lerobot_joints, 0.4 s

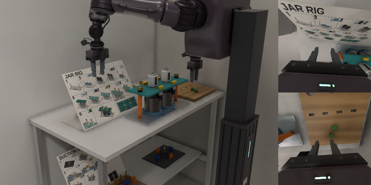R joints 89 78 -122 108 -57 -11 -63, 357 -387 95, 0 0 -100, 0 -100 0, 38. L joints 106 46 -117 91 -74 11 -45, 522 266 244, 0 -1 -100, 0 -100 1, 42. Torso joints 867. Base. Camera -578 1242 653, 61 -72 -33, -76 -65 0
{"right_j1.pos": 88.6, "right_j2.pos": 78.1, "right_j3.pos": -122.5, "right_j4.pos": 108.4, "right_j5.pos": -57.4, "right_j6.pos": -10.6, "right_j7.pos": -62.7, "right_grip.pos": 34, "left_j1.pos": 106.2, "left_j2.pos": 45.6, "left_j3.pos": -117.0, "left_j4.pos": 91.4, "left_j5.pos": -73.9, "left_j6.pos": 10.8, "left_j7.pos": -45.3, "left_grip.pos": 38, "t1.pos": 867.2, "forward.pos": 0.0, "left.pos": 0.0, "turn_left.pos": 0.0}

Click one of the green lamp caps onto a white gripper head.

{"right_j1.pos": 82.1, "right_j2.pos": 77.2, "right_j3.pos": -123.0, "right_j4.pos": 100.4, "right_j5.pos": -49.6, "right_j6.pos": -8.8, "right_j7.pos": -69.3, "right_grip.pos": 34, "left_j1.pos": 106.2, "left_j2.pos": 45.6, "left_j3.pos": -117.0, "left_j4.pos": 91.4, "left_j5.pos": -74.0, "left_j6.pos": 10.9, "left_j7.pos": -45.3, "left_grip.pos": 38, "t1.pos": 866.4, "forward.pos": 0.0, "left.pos": 0.0, "turn_left.pos": 0.0}
